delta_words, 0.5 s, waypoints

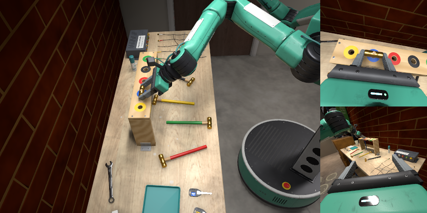R 263 654 1283, -70 7 -72, -72 -3 70, 110. L -133 690 660, -76 65 6, 7 0 100, 54. Camera 906, -8 77 64, 100 10 0

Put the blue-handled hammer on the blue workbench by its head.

R right 0 L up 17 away 1 tipaway 0 close 14
